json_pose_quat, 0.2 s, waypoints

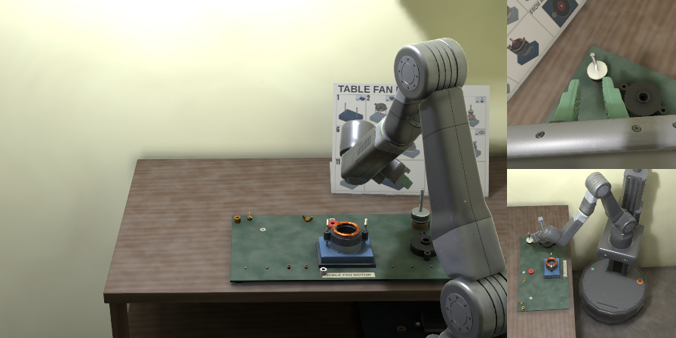R 304 -481 1020, -36 -63 -69, -81 58 -10, 26. Camera 20 1298 1965, 31 -83 -46, -94 -35 0
{"arm": {"position": [0.304, -0.481, 1.020], "rotation": [0.325, 0.403, -0.826, 0.221], "gripper": 0.026}}

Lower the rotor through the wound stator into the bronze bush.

{"arm": {"position": [0.280, -0.516, 1.013], "rotation": [0.371, 0.477, -0.754, 0.258]}}
